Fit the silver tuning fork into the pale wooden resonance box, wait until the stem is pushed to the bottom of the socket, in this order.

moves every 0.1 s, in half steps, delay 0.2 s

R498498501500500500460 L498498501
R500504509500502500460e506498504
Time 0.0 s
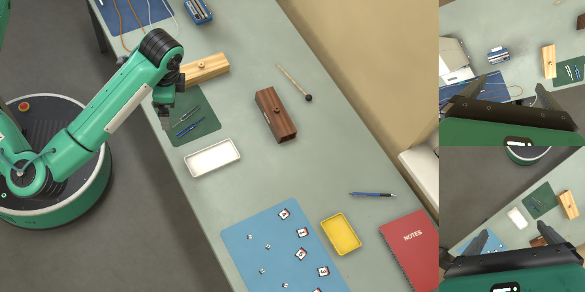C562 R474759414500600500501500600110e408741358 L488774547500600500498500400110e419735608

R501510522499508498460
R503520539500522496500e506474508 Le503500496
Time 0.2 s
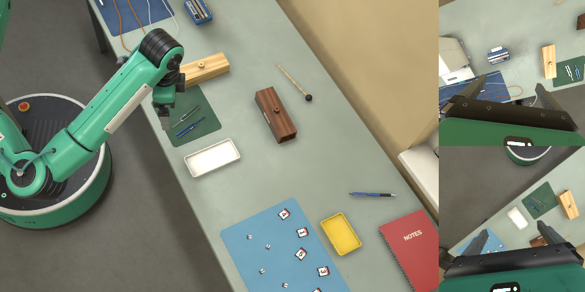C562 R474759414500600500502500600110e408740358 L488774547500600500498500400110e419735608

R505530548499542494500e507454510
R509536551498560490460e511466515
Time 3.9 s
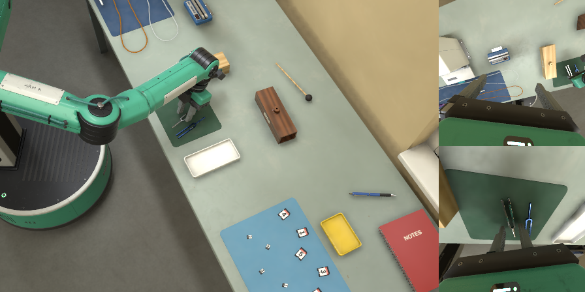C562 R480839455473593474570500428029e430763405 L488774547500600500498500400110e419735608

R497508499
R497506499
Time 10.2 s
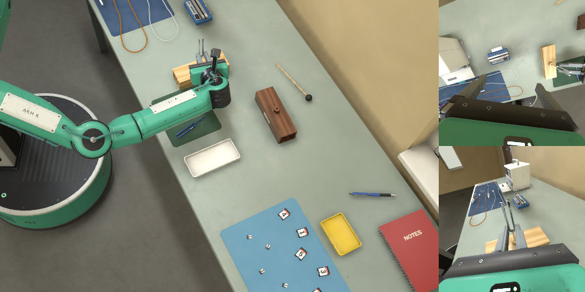C562 R492814497477537590597500525014e421786405 L488774547500600500498500400110e419735608

R498506501
R497510499
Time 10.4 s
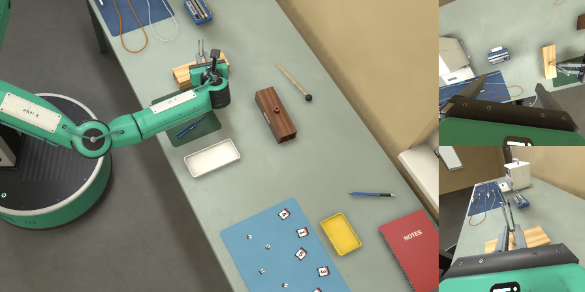C562 R492815498477537590597500525014e421787406 L488774547500600500498500400110e419735608

R497508499
R497510499
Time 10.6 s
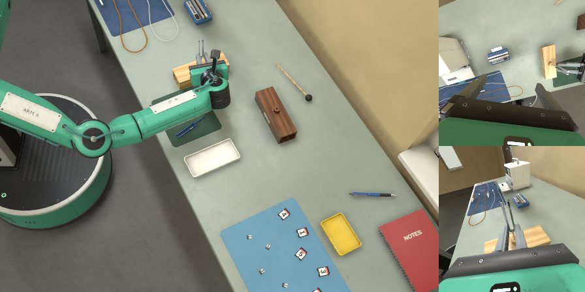C562 R492816498477537590597500525014e421787406 L488774547500600500498500400110e419735608

R497510499
R497512499
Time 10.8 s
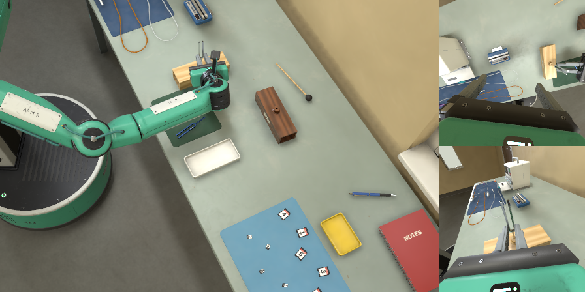C562 R492817498477537590597500525014e421787407 L488774547500600500498500400110e419735608

R497512499
R497512499
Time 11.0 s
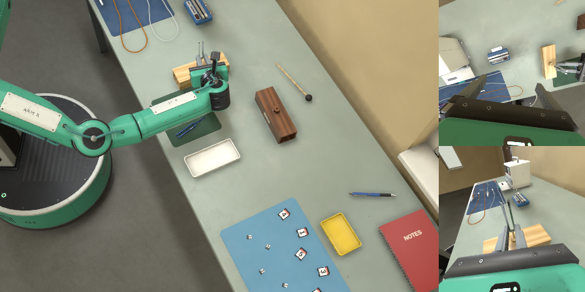C562 R492818498477537590597500525014e421788407 L488774547500600500498500400110e419735608

R497514499
R497498499
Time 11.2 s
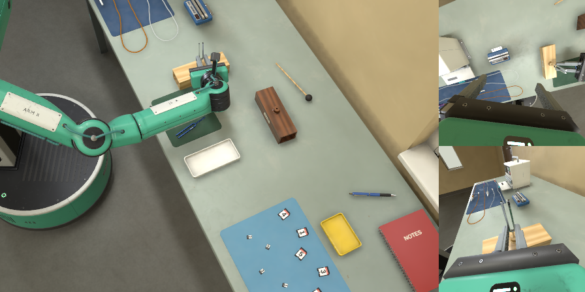C562 R492819498477536590597500525014e421788408 L488774547500600500498500400110e419735608

hold
hold
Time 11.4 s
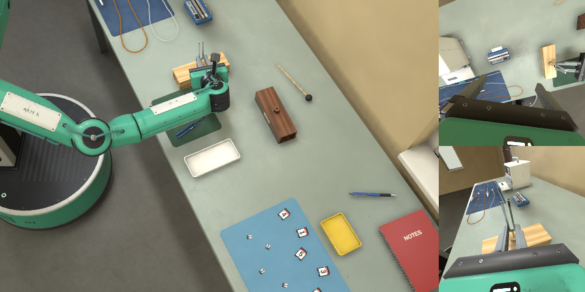C562 R492819498477536590597500525014e421788408 L488774547500600500498500400110e419735608

hold
hold
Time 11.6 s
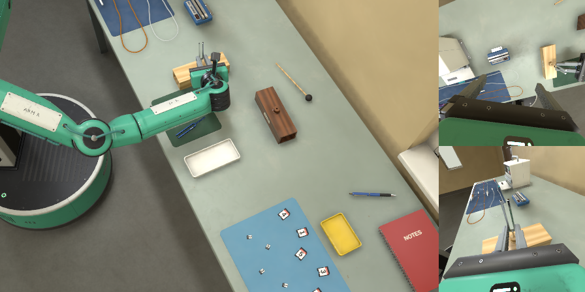C562 R492819498477537590597500525014e421788407 L488774547500600500498500400110e419735608

hold
R496496497500500500530
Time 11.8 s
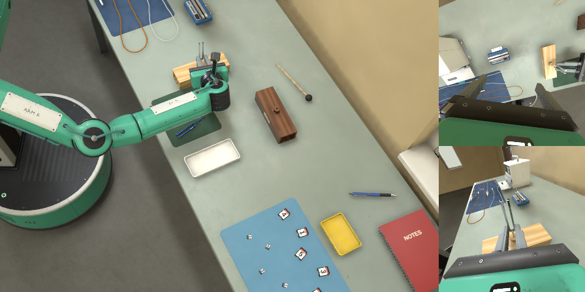C562 R492819498477537590597500525014e421788407 L488774547500600500498500400110e419735608

hold
hold
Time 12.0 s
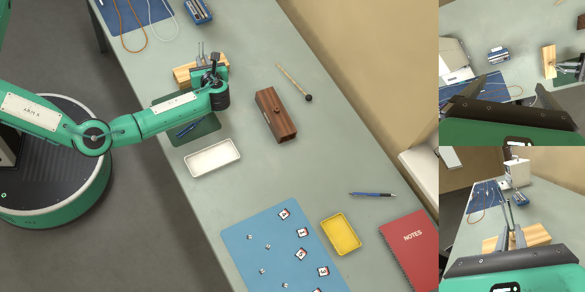C562 R492819498477538590597500525017e421788407 L488774547500600500498500400110e419735608

R499498498
R500498496
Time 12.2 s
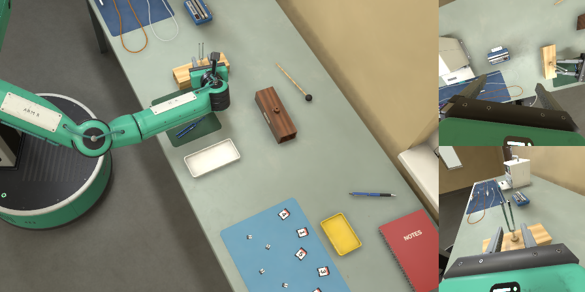C562 R492819498477538590597500525044e421788407 L488774547500600500498500400110e419735608

R501492488
R501484475
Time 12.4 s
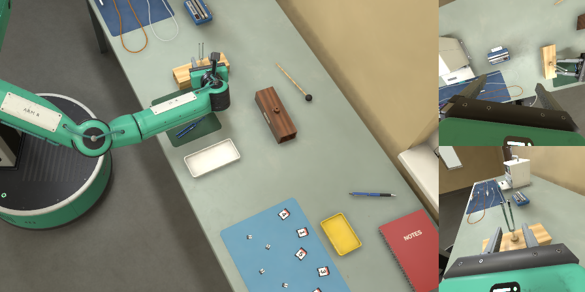C562 R493819497477537590597500525044e421788407 L488774547500600500498500400110e419735608

R507472459
R511462448
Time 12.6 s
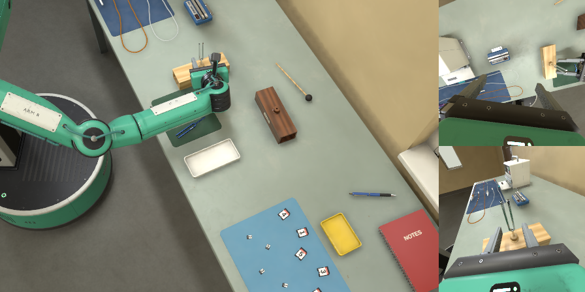C562 R493817495477538590597500525044e421787406 L488774547500600500498500400110e419735608

R511450444
R509442445
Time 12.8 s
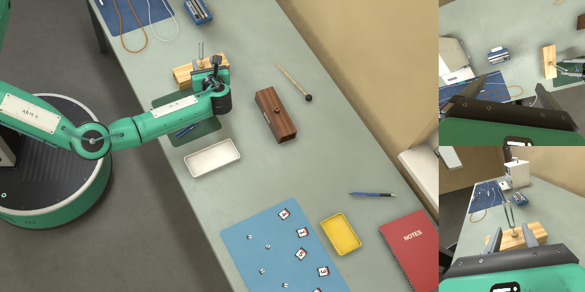C562 R494814490477537590597500525044e421785403 L488774547500600500498500400110e419735608

R508440452
R507444463
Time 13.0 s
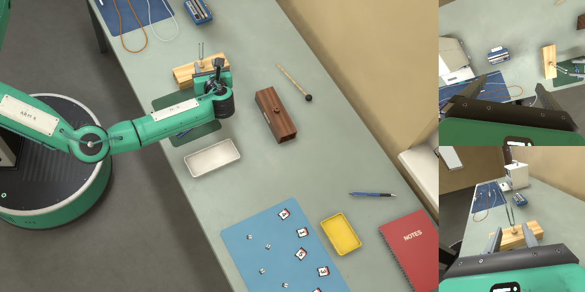C562 R496808484477538590597500524044e421783399 L488774547500600500498500400110e419735608

R503460474
R500474487
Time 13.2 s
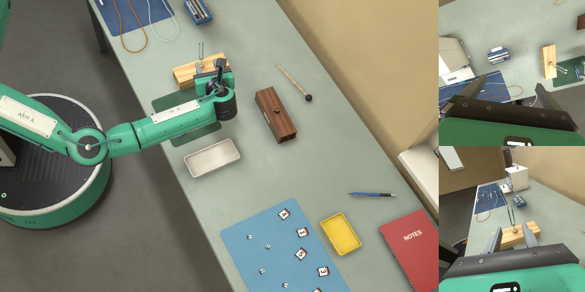C562 R497802480477538590597500524044e422780396 L488774547500600500498500400110e419735608

R499488494
hold
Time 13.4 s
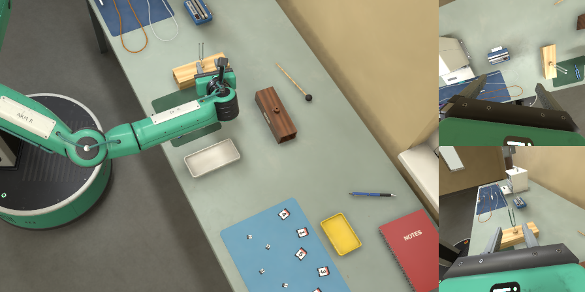C562 R497800479477538590597500525044e422779395 L488774547500600500498500400110e419735608

hold
hold
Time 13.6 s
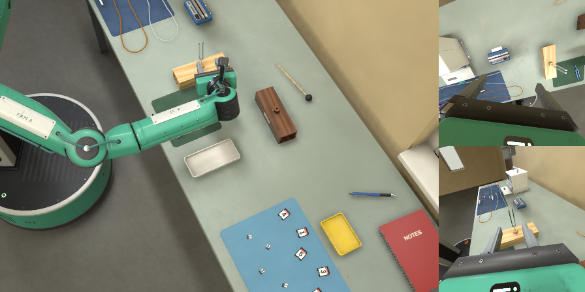C562 R497799478477537590597500525044e422778395 L488774547500600500498500400110e419735608

hold
hold
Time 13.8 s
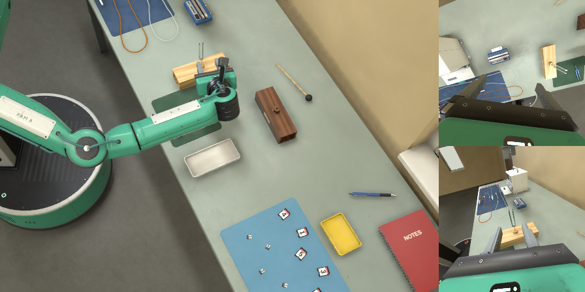C562 R497799478477537590597500525044e422779395 L488774547500600500498500400110e419735608

hold
hold
